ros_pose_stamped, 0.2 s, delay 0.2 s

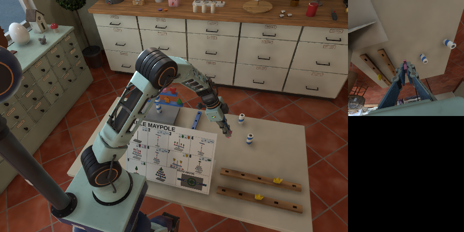R 457 -362 170, 0 -41 -91, 100 0 0, 7. Base. Camera -293 -397 1065, 64 25 -72, 29 -95 -8
pose: {position: {x: 0.4570, y: -0.3620, z: 0.1697}, orientation: {x: 0.691, y: 0.692, z: -0.146, w: 0.150}}
gripper: {position: 0.0070}
base: {forward: 0.0000, left: 0.0000, turn_left: 0.000}

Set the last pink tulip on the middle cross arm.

pose: {position: {x: 0.4829, y: -0.2641, z: 0.1911}, orientation: {x: 0.692, y: 0.692, z: -0.146, w: 0.146}}
gripper: {position: 0.0000}
base: {forward: 0.0000, left: -0.0002, turn_left: 0.000}
